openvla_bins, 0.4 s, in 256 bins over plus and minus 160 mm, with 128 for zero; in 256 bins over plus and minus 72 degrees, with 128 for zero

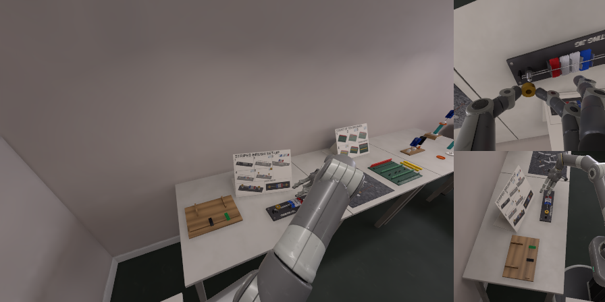R 539 258 973, -5 69 72, -100 -3 -4, 25, tips 0 -27 175, 30 94 177, 0 22 177, -30 95 176. Camera 850, 0 -84 -55

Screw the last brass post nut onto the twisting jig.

127 132 125 128 128 128 18 128 128 128 128 128 128 128 128 128 128 128 128
